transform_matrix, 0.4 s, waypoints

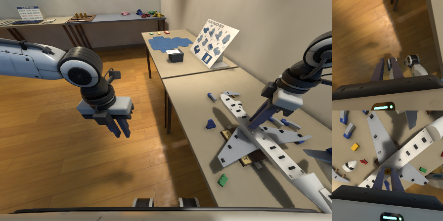R 390 -332 131, 0 0 -100, -82 57 0, 22. L 356 161 109, 0 0 -100, -2 -100 0, 25. Base. Head 0 49. Camera 148 0 477, 66 0 -75, 0 -100 0
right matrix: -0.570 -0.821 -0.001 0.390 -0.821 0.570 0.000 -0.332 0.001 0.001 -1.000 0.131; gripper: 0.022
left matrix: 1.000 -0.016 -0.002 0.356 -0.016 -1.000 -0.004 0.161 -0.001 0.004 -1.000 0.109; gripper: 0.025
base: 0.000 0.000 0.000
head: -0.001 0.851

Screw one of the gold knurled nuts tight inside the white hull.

right gripper: 0.037
head: -0.002 0.851
